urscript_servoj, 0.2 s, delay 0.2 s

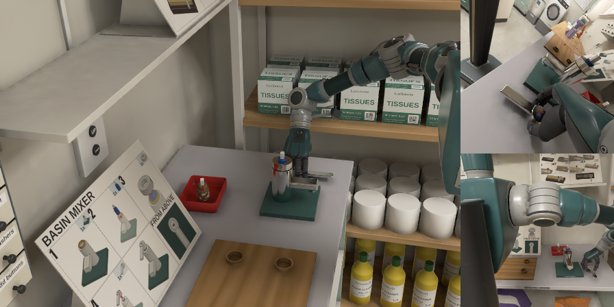R joints 57 67 -88 63 131 -70 -116, 436 -416 895, 0 0 -100, -6 100 0, 33, tips 15 22 124, 23 68 125, 6 71 125, -10 40 61, -21 40 56. Torso joints 842. Base. Camera 211 978 1753, 27 -83 -48, -96 -28 -5
servoj([0.9866, 1.1745, -1.5344, 1.0992, 2.2836, -1.2166, -2.0248])
rq_move(167)
set_thumb([0.015, 0.022, 0.124])
set_index([0.023, 0.068, 0.125])
set_middle([0.006, 0.071, 0.125])
set_ring([-0.010, 0.040, 0.061])
set_little([-0.021, 0.040, 0.056])
set_torso([0.842])
set_base([0.000, 0.000, 0.0000])

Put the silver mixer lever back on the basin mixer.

servoj([0.9917, 1.1818, -1.5326, 1.1084, 2.2809, -1.2216, -2.0187])
rq_move(211)
set_thumb([0.018, 0.052, 0.115])
set_index([0.022, 0.054, 0.121])
set_middle([0.005, 0.053, 0.119])
set_ring([-0.010, 0.041, 0.057])
set_little([-0.021, 0.042, 0.051])
set_base([0.000, 0.000, 0.0003])
